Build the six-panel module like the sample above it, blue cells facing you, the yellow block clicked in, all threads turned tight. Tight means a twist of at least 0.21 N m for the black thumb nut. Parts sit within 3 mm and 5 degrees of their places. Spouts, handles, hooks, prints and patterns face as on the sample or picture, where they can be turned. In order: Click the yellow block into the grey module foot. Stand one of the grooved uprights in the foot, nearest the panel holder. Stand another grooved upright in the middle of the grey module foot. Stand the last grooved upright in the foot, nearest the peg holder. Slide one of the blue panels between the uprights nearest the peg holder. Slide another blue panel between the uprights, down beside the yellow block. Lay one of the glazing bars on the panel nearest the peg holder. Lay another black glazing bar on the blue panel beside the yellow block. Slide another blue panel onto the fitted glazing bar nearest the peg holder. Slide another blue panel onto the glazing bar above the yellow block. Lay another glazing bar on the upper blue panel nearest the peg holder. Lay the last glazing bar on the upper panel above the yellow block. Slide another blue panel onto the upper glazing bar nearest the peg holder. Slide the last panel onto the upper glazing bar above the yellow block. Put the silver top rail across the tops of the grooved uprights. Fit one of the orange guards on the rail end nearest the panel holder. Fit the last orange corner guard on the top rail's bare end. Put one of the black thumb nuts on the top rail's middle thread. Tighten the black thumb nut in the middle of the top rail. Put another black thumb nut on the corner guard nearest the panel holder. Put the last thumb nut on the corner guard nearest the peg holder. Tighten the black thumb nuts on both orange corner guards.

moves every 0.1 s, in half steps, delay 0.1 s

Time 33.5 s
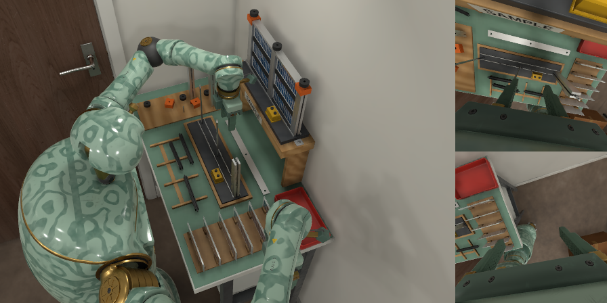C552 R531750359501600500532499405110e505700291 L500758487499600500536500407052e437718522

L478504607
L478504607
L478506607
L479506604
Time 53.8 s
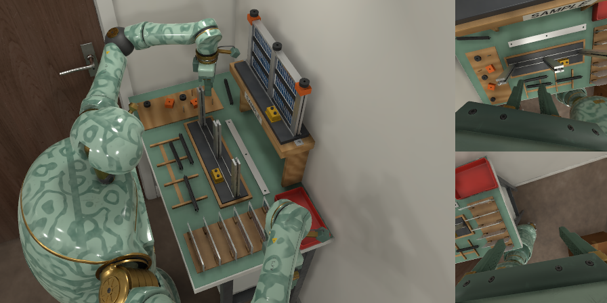C552 R531750359501600500532499405110e505700291 L488750504500600495487495401030e420712525

L543508395496538495500
L545508394496538495500
L545508394495536494500
L545506394495536494500
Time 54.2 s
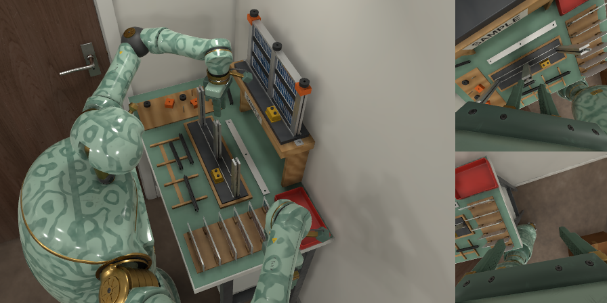C552 R531750359501600500532499405110e505700291 L498752482502600493460494408030e435710521

L544506397495536494500
L545506394495536494500
L545508396497536493500
L545508394497536493500
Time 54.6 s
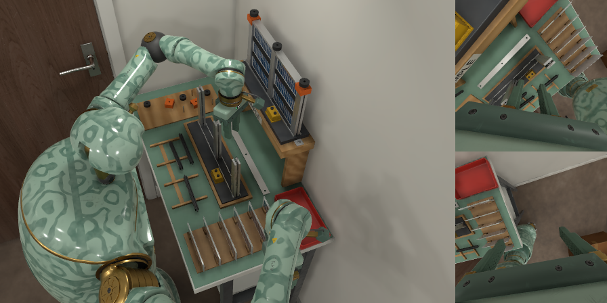C552 R531750359501600500532499405110e505700291 L507753460503599490437494422030e451710512

L545508394497536493500
L545506394496536491500
L545506394496536491500
L544506397496536491500
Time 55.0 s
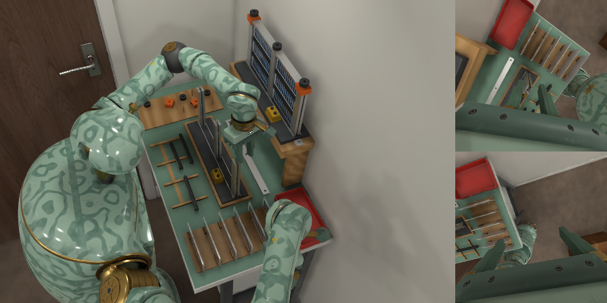C552 R531750359501600500532499405110e505700291 L516754438505599487419497442030e466709499

L542514402497534493500
L538526413497530493500
L530546434497522493500
L519570459498514495500
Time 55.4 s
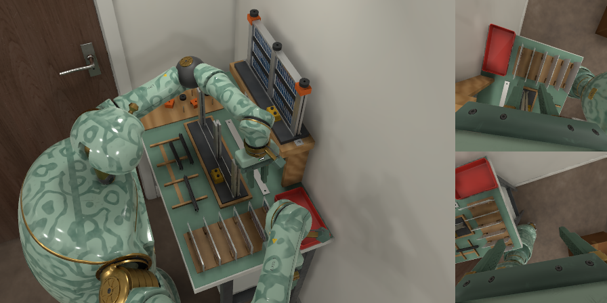C552 R531750358501600500532499405110e505700291 L524760420506599484408500461030e476712486

L509590481
L503604492499502498500
L502608499
L500604500
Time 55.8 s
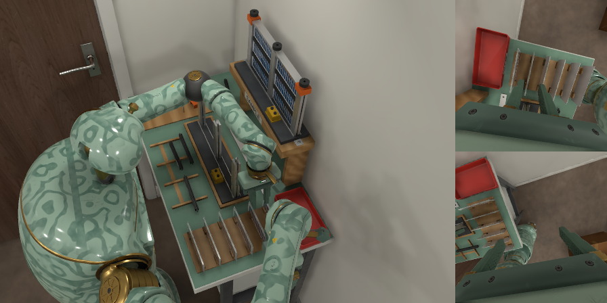C552 R531750359501600500532499405110e505700291 L525781417507598484407501464030e479724485

L498588501
L498562501
L498534501
hold
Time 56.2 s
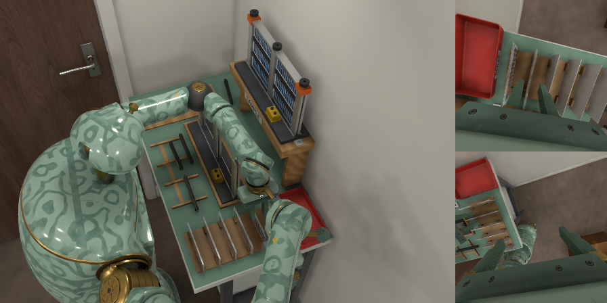C552 R531750359501600500532499405110e505700291 L525795418507598484407501464030e479732485

hold
hold
L500500500
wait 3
L500512500
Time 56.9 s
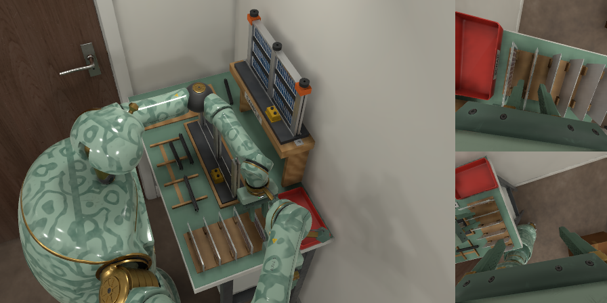C552 R531750359501600500532499405110e505700291 L525796418507598484407501464030e479733485

L502526499
L500534500
L500532500
L500526500
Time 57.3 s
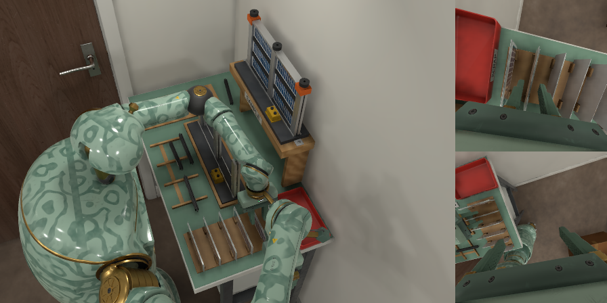C552 R531750359501600500532499405110e505700291 L525802418507598484407501464030e479736484

L500518500
hold
hold
L498498501500500500470
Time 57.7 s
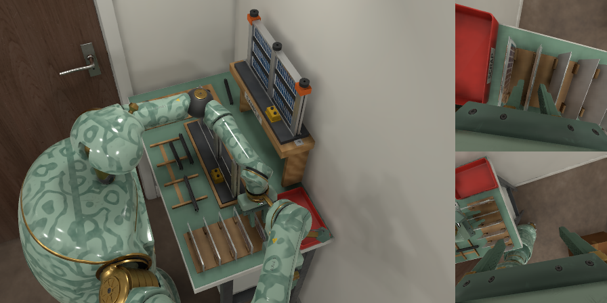C552 R531750359501600500532499405110e505700291 L525805418507598484407501464030e479738484

hold
hold
hold
L500496500
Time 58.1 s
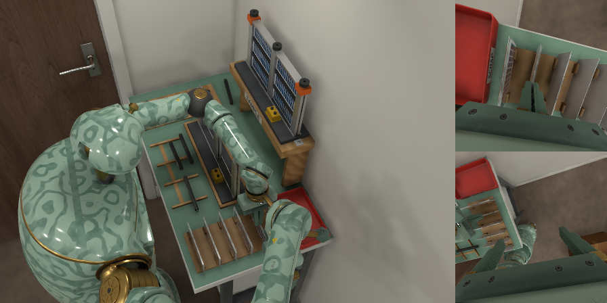C552 R531750359501600500532499405110e505700291 L525804418507598484407501464003e479738484

L499478498
L499454498
L498424501
L498400501
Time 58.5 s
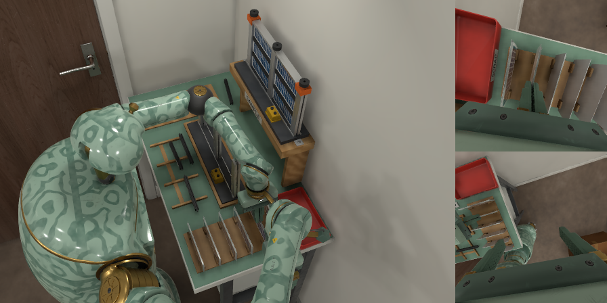C552 R531750359501600500532499405110e505700291 L525796418507598484407501464003e479732485

L500390500
L499390498
L499388498
L498390501
